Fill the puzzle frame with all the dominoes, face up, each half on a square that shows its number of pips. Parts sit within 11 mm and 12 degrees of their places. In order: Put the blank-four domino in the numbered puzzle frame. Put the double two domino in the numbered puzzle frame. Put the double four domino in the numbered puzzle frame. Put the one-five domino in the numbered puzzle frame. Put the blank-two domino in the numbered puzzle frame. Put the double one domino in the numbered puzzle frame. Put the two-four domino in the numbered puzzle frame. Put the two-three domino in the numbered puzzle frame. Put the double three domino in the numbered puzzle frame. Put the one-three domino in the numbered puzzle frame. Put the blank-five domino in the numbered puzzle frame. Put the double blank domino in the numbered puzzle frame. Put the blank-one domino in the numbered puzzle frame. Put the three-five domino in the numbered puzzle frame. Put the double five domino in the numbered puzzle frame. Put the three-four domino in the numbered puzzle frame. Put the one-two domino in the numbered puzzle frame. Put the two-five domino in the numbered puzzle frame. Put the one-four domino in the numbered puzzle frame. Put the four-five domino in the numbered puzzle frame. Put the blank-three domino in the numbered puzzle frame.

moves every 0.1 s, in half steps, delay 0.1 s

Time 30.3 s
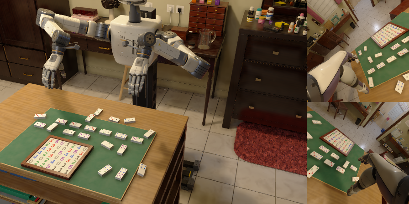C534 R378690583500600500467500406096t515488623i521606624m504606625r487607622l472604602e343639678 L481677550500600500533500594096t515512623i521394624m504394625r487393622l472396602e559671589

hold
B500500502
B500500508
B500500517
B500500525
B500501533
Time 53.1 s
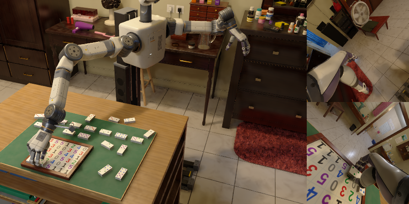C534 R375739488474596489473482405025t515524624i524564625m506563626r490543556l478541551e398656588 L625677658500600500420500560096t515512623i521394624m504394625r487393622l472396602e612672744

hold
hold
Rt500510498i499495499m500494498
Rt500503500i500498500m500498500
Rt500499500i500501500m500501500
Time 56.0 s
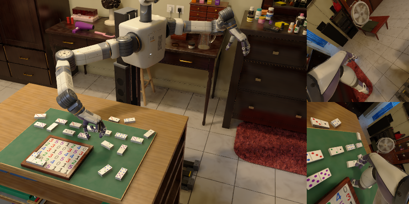C534 R434729523504597478596502526043t515517624i524576626m506576626r490540566l479539559e386671603 L625677658500600500420500560096t515512623i521394624m504394625r487393622l472396602e612672744

R604514558528392515500
R595524552526402512500
R580542545521418510500
R556546533512442507500
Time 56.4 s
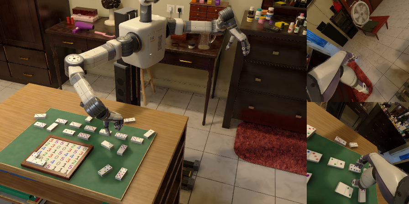C534 R455733535504600498555499584043t515517624i524576626m506576626r490540566l479539559e402669583 L626677658500600500420500560096t515512623i521394624m504394625r487393622l472396602e612672744

R533534522506462504500
R517518512503480501500
hold
hold
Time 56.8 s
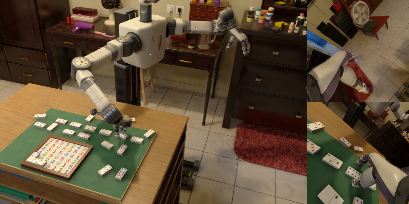C534 R461739539502600503533496594043t515517624i524576626m506576626r490540566l479539559e412669576 L625677658500600500420500560096t515512623i521394624m504394625r487393622l472396602e612672744

hold
R501512497t500505500i500494500m500494500
R502524499
R500524500t500505500i500494500m500494500
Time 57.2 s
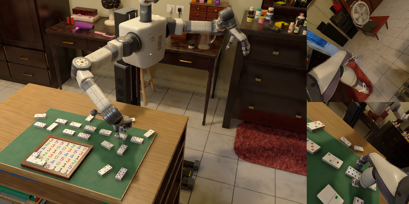C534 R462740539502600503533496594038t515520625i524573626m506572626r490540566l479539559e412669575 L625677658500600500420500560096t515512623i521394624m504394625r487393622l472396602e612672744

R500514500t500505500i500494500m500494500
R500504500t500504500i500494500m500494500
Rt500505500i500494500m500494500
Rt500502499i500498499m500498499
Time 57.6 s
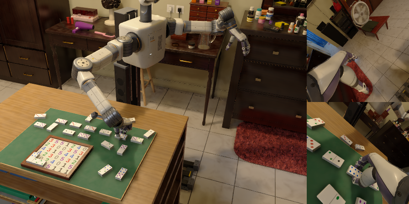C534 R462743539502600503533496594027t515524625i524566626m506566626r490540566l479539559e413669575 L625677658500600500420500560096t515512623i521394624m504394625r487393622l472396602e612672745

R499496498t501506498i499497499m500498498r500500499l500500499
R499480498t501511497i499496498m500496497r500500497l500500497
R500464500t501513497i499495499m500495498l501500497
R501470502r500500497
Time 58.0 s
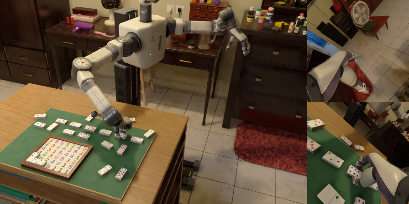C534 R462740539502600503533496594025t515525624i524565625m506565625r490540564l478539557e413669575 L625677658500600500420500560096t515512623i521394624m504394625r487393622l472396602e612672745

R500486500r500500497l501501498
Rt501511498i499494498l501501498
Rr500500497l500500498
R500498500501502502500l500500498
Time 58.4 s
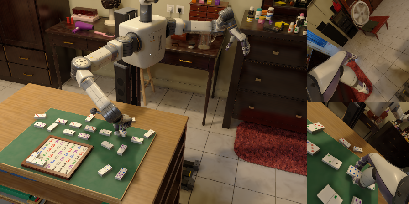C534 R461737539502600503533496594025t515526624i524565625m506565625r490540561l479540555e412669576 L625677658500600500420500560096t515512623i521394624m504394625r487393622l472396602e612672745

R490480498500512500500r500501497l500500498
R479464495502530499500
R456470488502562499500l500501498
R437484480504590498500r499501498e429500560
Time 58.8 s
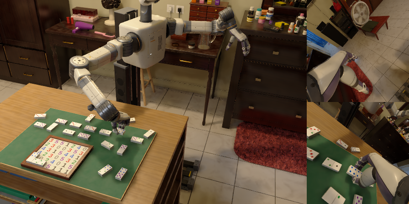C534 R459733538502600504547496588025t515526624i524565625m506565625r490541558l479540553e409668578 L626678658500600500420500560096t515512623i521394624m504394625r487393622l472396602e612672745

R424494477503606496500e418506578 Le499500498
R424496477502610495500e417506590
R428496480502608495500r500502499l500501500e424502595
R426496481500608496500e432500598
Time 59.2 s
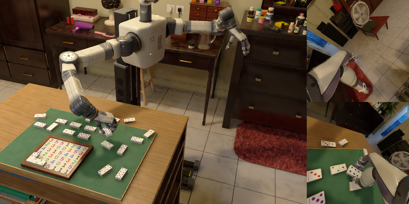C534 R444731534507600503594493533025t515526624i524565625m506565625r490542556l478541551e394669592 L625677658500600500420500561096t515512623i521394624m504394625r487393622l472396602e612672744

R427496478498610496500
R427498478498610496500
R428500480498608496500
R430498481496606497500
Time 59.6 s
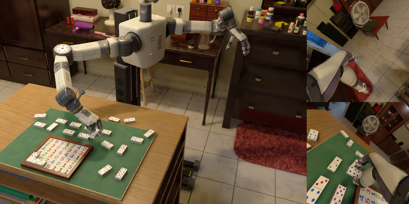C534 R429731529509600496590490457025t515526624i524565625m506565625r490543556l478542551e382667612 L625677658500600500420500561096t515512623i521394624m504394625r487393622l472396602e612672745

R443498484497588499500
R453498485497572499500
R458500487498564501500e522404491
R463500489498554501500e538396472
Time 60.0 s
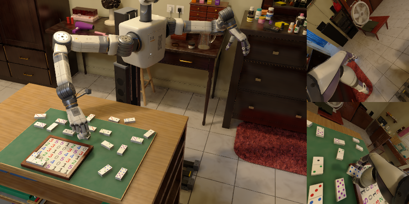C534 R417730525506599490549488414025t515526624i524565625m506565625r490543556l478542551e379654621 L625677658500600500420500560096t515512623i521394624m504394625r487393622l472396602e612672745

R476500492498540501500e548400461
R483500493498530501500
R487502495499524498500
R485502496499524498500
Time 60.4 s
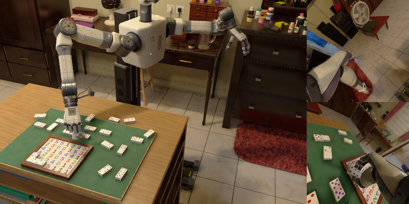C534 R412730524503599488523488404025t515526624i524565625m506565625r490543556l478542551e389633614 L625677658500600500420500560096t515512623i521394624m504394625r487393622l472396602e612672744

R485500496498524501500
R485500496499524503500
R482500495500524500500
R481500494500524500500
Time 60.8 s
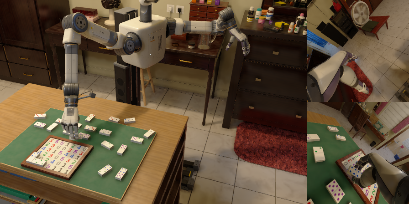C534 R409730523501599487507487401025t515526624i524565625m506565625r490543556l478542551e405620601 L626678658500600500420500560096t515512623i521394624m504394625r487393622l472396602e612672744

R474502493500534500500
R467502492498550501500
R461502488498562501500
R462500485499562503500e618504431
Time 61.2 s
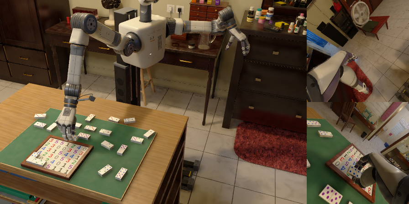C534 R403731521498599486478486403025t515526624i524565625m506565625r490543556l478542551e419616591 L625677658500600500420500560096t515512623i521394624m504394625r487393622l472396602e612672744

R464498486501556502500e629518432
R466500490500550500500e635532434
R468500489498548501500e621546443
R471502490499548503500e604552453
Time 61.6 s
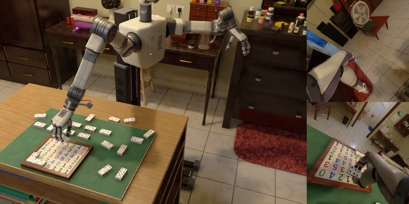C534 R395731519493599488443486419025t515526624i524565625m506565625r490543556l478542551e444619578 L625677658500600500420500560096t515512623i521394624m504394625r487393622l472396602e612672744

R460502486499564503500
R444502481500586500500
R434504475500600500500
R431504474498604501500e457560477
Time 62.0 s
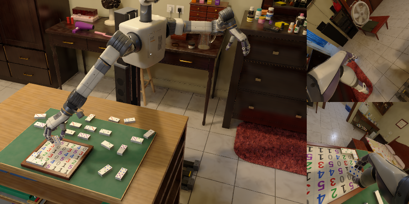C534 R386731515488599493411486458025t515526624i524565625m506565625r490543556l478542551e462632569 L626678658500600500420500560096t515512623i521394624m504394625r487393622l472396602e612672744

R436504478499594503500e416554483
R443504484499580503500e397556490
R458508487501562502500e406562495
R472512494500540500500e435552499
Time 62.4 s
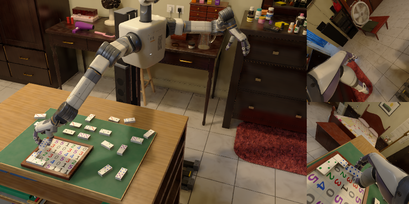C534 R373733511485599501403485519025t515526624i524565625m506565625r490543556l478542551e449644565 L625677658500600500420500561096t515512623i521394624m504394625r487393622l472396602e612672744

R485512496500522500500e463536502
R496512500e480520501
R497514499500502500500e481512503
R496522500e478512504
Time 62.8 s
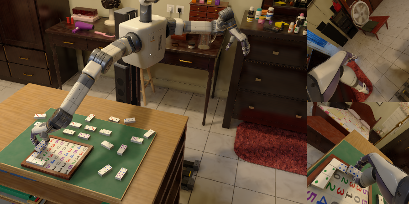C534 R371735511485599504407484532025t515526624i524565625m506565625r490543556l478542551e439653565 L625677658500600500420500560096t515512623i521394624m504394625r487393622l472396602e612672744

R493524499e479516503
R495518498e482512504
Rt500512497i500495499
hold
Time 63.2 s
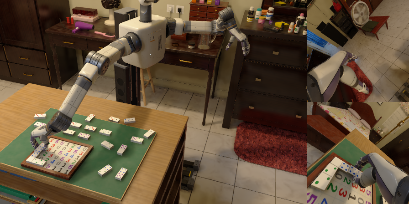C534 R370739510485599504407485532025t515526624i524565625m506565625r490543556l478542551e435656566 L625677658500600500420500561096t515512623i521394624m504394625r487393622l472396602e612672744

R500500500
hold
hold
Rt501506498i500497499m500497499
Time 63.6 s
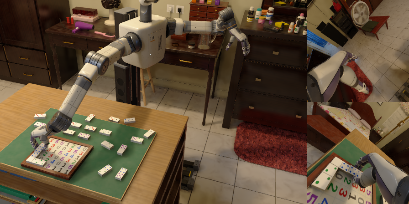C534 R370739510485599504407485532025t514526624i524565625m506565625r490543556l478542551e434656566 L625677658500600500420500560096t515512623i521394624m504394625r487393622l472396602e612672744

Rt500501500i500499500m500499500e490498503
Rt500498500i500502500m500502500
R500498500t500496500i500504500m500504500
R500486500t500492500i500510500m500510500r500499502l500499501e489488505
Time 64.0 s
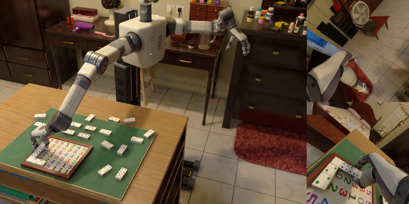C534 R370739510485599504407485532028t514523624i524566625m507567625r490543556l478542551e433655566 L625677658500600500420500561096t515512623i521394624m504394625r487393622l472396602e612672744

R503474501r500498504l500498503e482476509
R514468502499502498500t501497500m500505500r500497505l501498506e492466511
R534466506498504496500i499501500r500499506l500499504e502456508
R570474510497508495500i499500500l500500502
